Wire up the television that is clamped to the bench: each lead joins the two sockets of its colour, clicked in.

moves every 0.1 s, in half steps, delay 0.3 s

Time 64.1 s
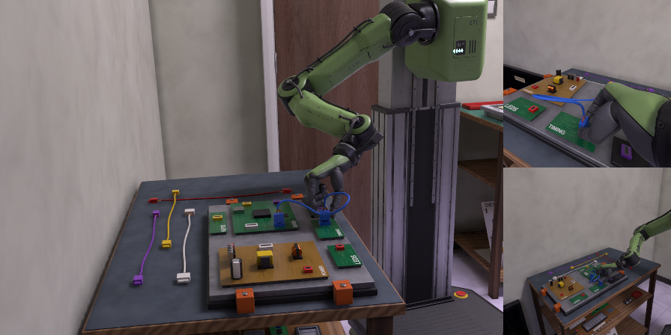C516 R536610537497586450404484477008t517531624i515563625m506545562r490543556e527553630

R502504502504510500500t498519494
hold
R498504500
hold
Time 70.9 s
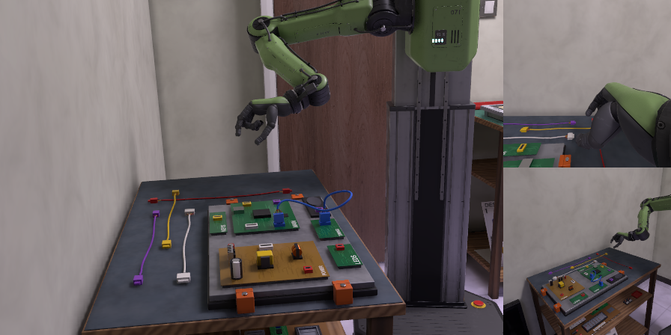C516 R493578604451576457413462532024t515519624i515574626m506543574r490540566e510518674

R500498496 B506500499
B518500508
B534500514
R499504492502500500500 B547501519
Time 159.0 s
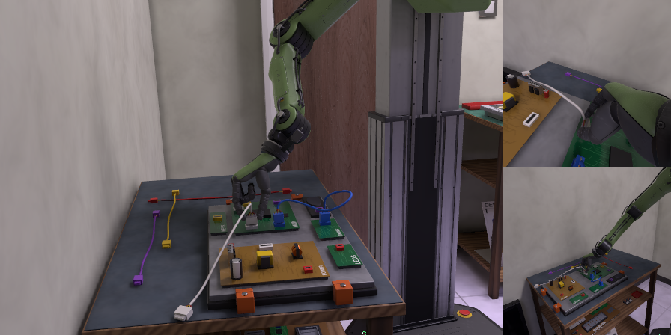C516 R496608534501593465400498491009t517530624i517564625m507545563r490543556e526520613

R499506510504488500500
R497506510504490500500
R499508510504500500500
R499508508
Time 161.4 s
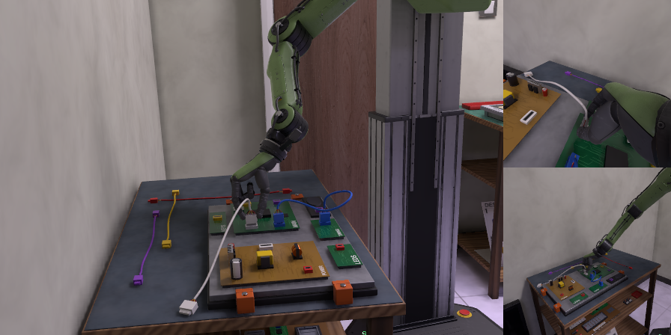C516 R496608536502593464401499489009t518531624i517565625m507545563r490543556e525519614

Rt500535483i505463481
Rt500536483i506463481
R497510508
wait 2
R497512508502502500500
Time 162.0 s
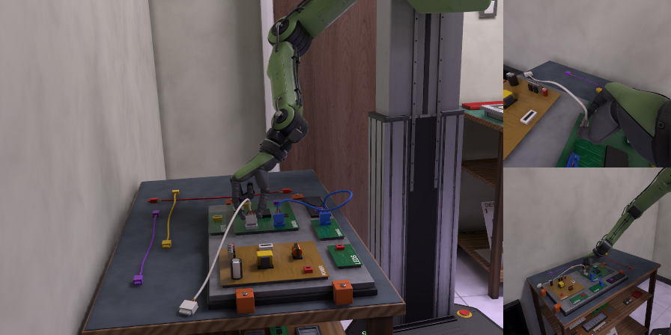C516 R496608536502593464401499489008t518531624i516564625m507545563r490543556e525519614

R497514510
hold
hold
hold
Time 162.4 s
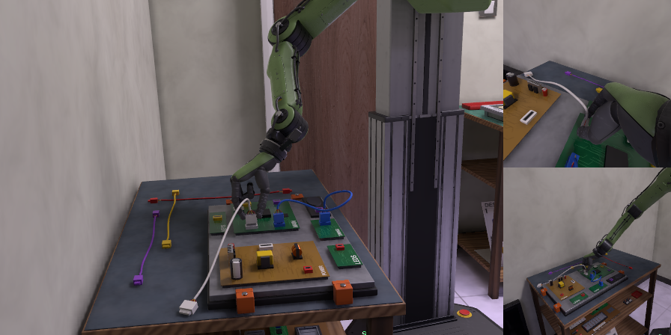C516 R496608536502593464401499490008t518531624i515564625m507545563r490543556e525519614

hold
R495514507504496500500t498535483
R495514507506492501500
R495514509506492501500
R495516507506492501500
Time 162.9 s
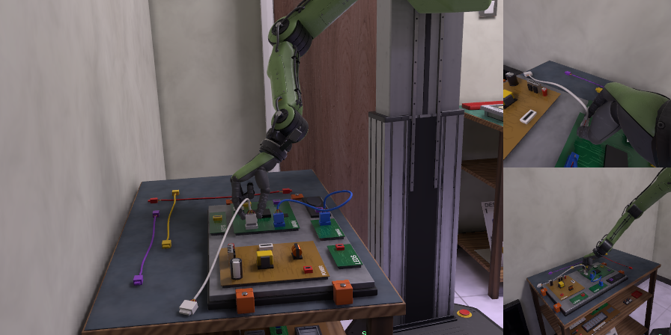C516 R496608536503593465401499488008t518532624i515564625m507545563r490543556e525519614

R495516507506496501500
R498512502
hold
Rt508537482
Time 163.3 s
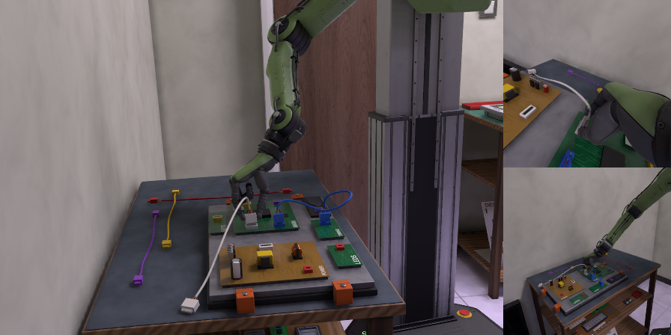C516 R495610538504595468401498483008t513531624i515564625m507545563r490543556e525519615

hold
hold
R498504498
hold
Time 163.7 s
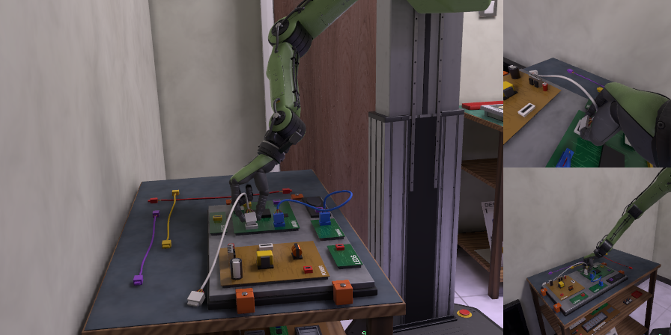C516 R495610538503595468401498483008t514531624i515564625m507545563r490543556e525519615

hold
hold
hold
hold
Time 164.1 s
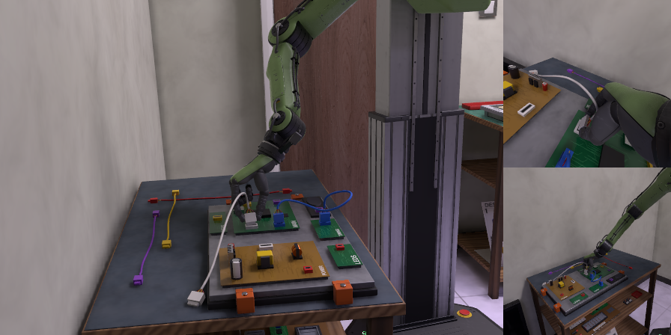C516 R495610538503595468401498483008t514531624i515564625m507545563r490543556e525519615

R498502498
R498492498e502490498
R498474498e504472498
R498456498e502456498
R500446500e498448502
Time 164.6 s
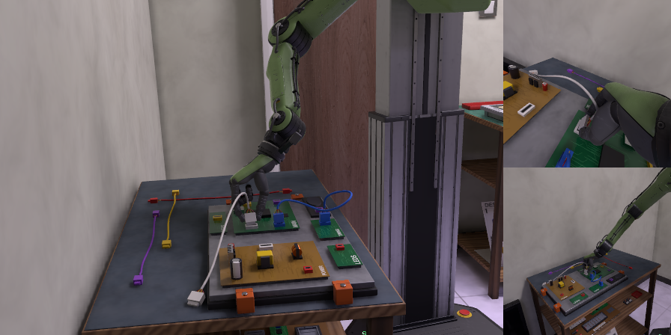C516 R495609538503595468401498483008t514531624i515564625m507545563r490543556e525518615

R502444502e496446502
R500452502e500452500
R498466500e504466498
hold
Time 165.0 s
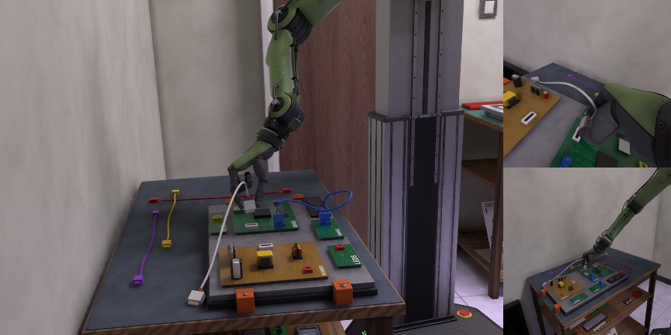C516 R495599538503595468401498483008t514531624i515564625m507545563r490543556e525508615

hold
R502500500
hold
hold
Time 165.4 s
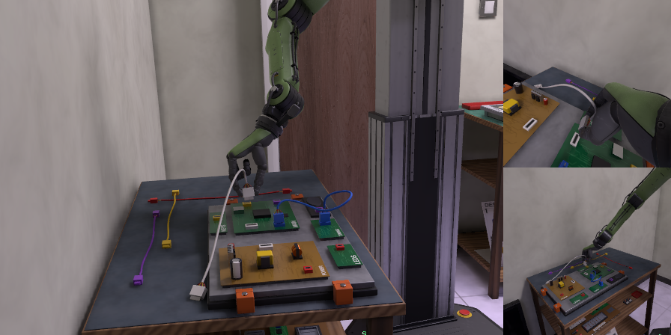C516 R495595538504595468401498483008t514531624i515564625m507545563r490543556e526504614

R502504498504500502500
R502512496509502505500
R503524492517506510500
R503530490527510511500
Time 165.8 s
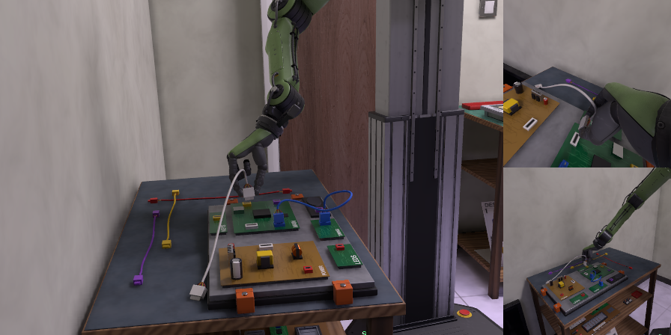C516 R495595538503595468401498483008t514531624i515564625m507545563r490543556e526504614

R505534489533514510500
R503532488536516506500
R501530490534516502500
R501526492530514497500
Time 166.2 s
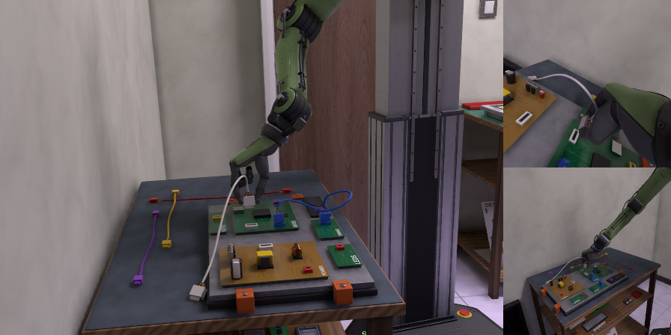C516 R495601537495599486401494489008t514531624i515564625m507545563r490543556e534513606

R501518494521508496500
R500510496512502497500
R500504500
hold
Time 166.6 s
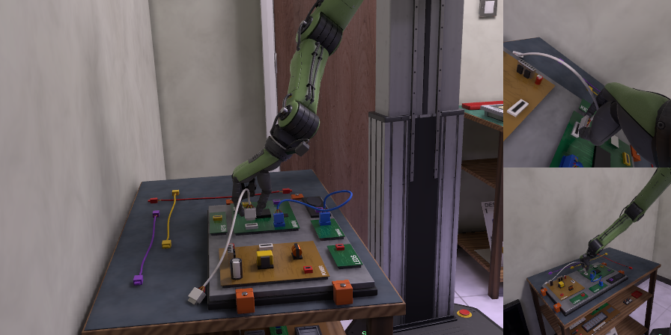C516 R496607536496600506400496497008t514531624i515564625m507545563r490543556e542517594

hold
hold
hold
hold
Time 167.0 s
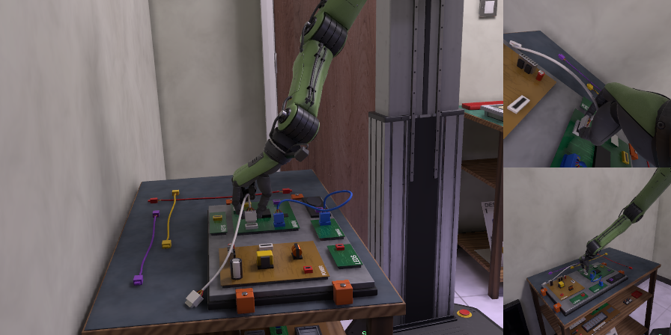C516 R496608536497600509400497497008t514531624i515564625m507545563r490543556e544518590

hold
hold
hold
hold
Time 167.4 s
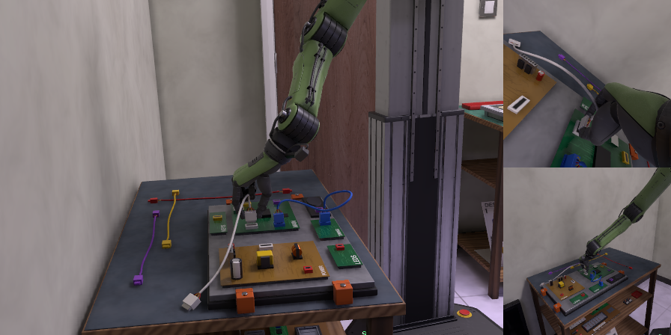C516 R496608536497600509400497497008t514531624i515564625m507545563r490543556e544518590

hold
R500502500
R500504500500502500500
R502508500
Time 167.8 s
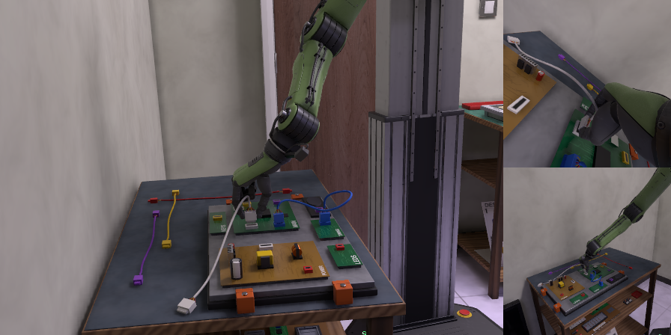C516 R496608536497600509400497497008t514531624i515564625m507545563r490543556e544518590

R502508500498500498500
R502506500
R500506502
R500506502
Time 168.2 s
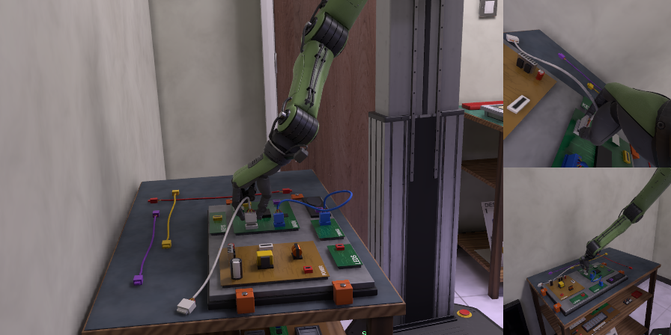C516 R496609536497600509400498497008t514531624i515564625m507545563r490543556e545518589

R500506502
R500506500
hold
R500506502
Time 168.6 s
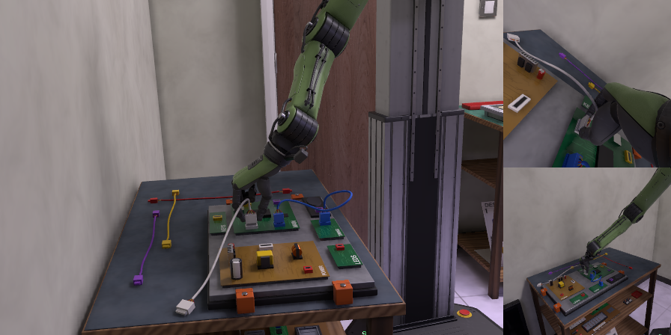C516 R496609536498600508400498497008t514531624i515564625m507545563r490543556e545518588

hold
hold
R500506502500500500500t507538482i508462481
R500508502t507539481i508461480
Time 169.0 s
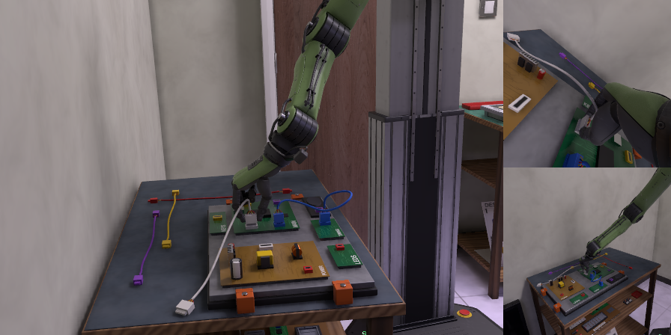C516 R496610536498600508400498497008t513531624i515564625m507545563r490543556e545518588

hold
R500510502
hold
R502510504500500500500
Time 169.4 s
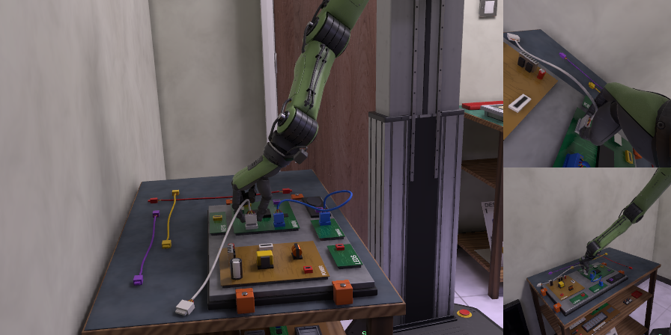C516 R496610535498600508400498497008t513532624i515564625m507545563r490543556e545518588

hold
R500512504
R500510504500500498500
R502510504
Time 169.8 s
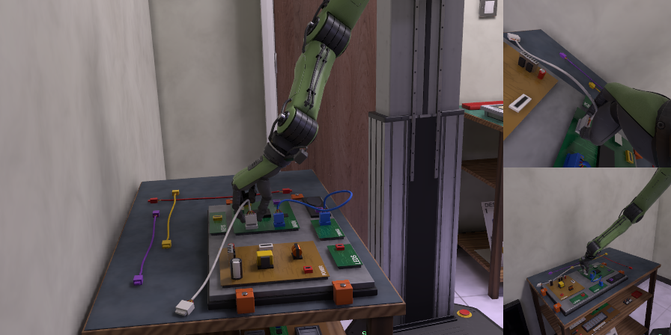C516 R496610535498600508400498497008t513532624i515564625m507545563r490543556e545518588

hold
hold
R502510504
hold
